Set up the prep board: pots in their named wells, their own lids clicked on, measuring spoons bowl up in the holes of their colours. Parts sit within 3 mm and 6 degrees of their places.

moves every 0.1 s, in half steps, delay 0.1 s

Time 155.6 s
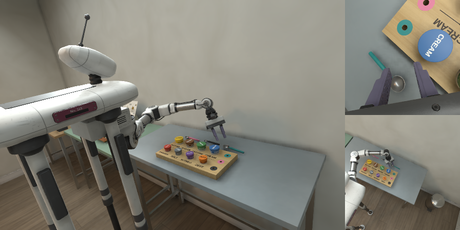C518 R554637526521589460403513478038e452591567

R543508494482464498500
R544510495481464500500
R546514495481464500500
R544518495481466500500e508516496
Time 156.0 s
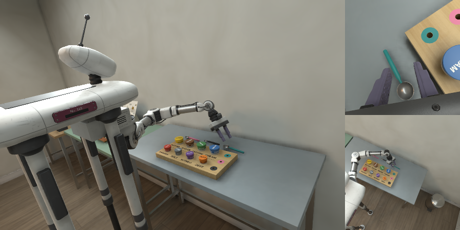C518 R562639525533583456412509453038e454595567

R543522494481466500500e503518497
R542524496481466500500
R534530495485472499500
R524532498490480498500
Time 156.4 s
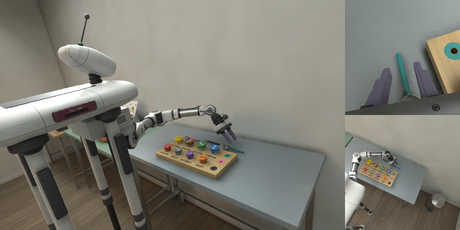C518 R571643524544577454426502433038e456599566

R515528499494488498500
R506520500
R502510501
R500504500
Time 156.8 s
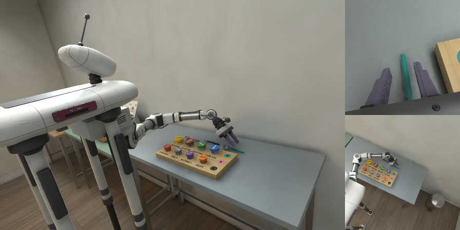C518 R574649524548575455431500428038e456604565

hold
hold
R503518497
R505534493500502500500
R505544493
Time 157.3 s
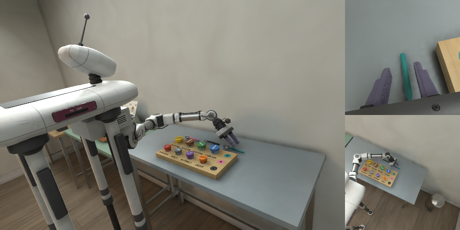C518 R574651523548575455431501428038e457604565

R503538499
R502530501e501510498
R500520500500500500462
R500510500
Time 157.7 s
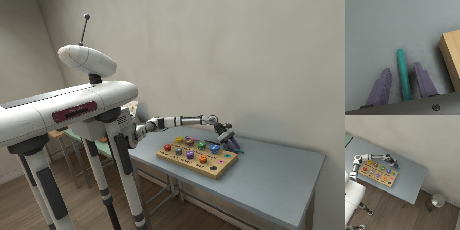C518 R574658523547575454430500428038e458609564

R500504500
hold
hold
hold
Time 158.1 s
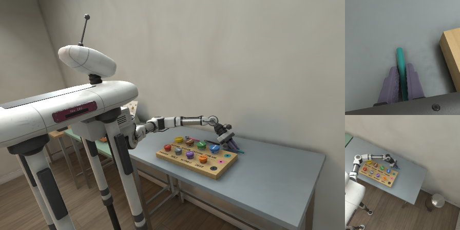C518 R574659523547575454430500428011e458609564

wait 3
R498480499504502501500
R495460496508506501500
R491448490517514500500
R486452486523520500500
